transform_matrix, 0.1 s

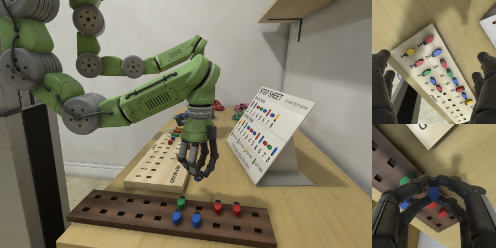R 498 -239 92, 1 -1 -100, 77 64 0, 6, tips 19 -11 146, 18 11 146, -18 10 146, -18 -10 145. L 519 312 189, 0 0 -100, 73 -68 0, 126, tips 18 74 147, 18 -74 147, -18 -74 147, -18 74 147. Base. Camera 457 -802 379, 1 96 -27, 100 -1 1
right matrix: -0.642 0.766 0.006 0.498 0.766 0.643 -0.007 -0.239 -0.009 0.000 -1.000 0.092; gripper: 0.006; thumb: 0.019 -0.011 0.146; index: 0.018 0.011 0.146; middle: -0.018 0.010 0.146; ring: -0.018 -0.010 0.145
left matrix: 0.683 0.730 0.002 0.519 0.730 -0.683 -0.003 0.312 -0.001 0.003 -1.000 0.189; gripper: 0.126; thumb: 0.018 0.074 0.147; index: 0.018 -0.074 0.147; middle: -0.018 -0.074 0.147; ring: -0.018 0.074 0.147
base: 0.000 0.000 0.000

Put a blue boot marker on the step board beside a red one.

right matrix: -0.874 0.485 -0.002 0.480 0.485 0.874 -0.004 -0.182 0.000 -0.004 -1.000 0.092; gripper: 0.000; thumb: 0.019 -0.001 0.141; index: 0.018 -0.005 0.139; middle: -0.018 -0.004 0.140; ring: -0.018 0.003 0.139
left matrix: 0.683 0.730 0.003 0.520 0.730 -0.683 -0.003 0.312 0.000 0.004 -1.000 0.189
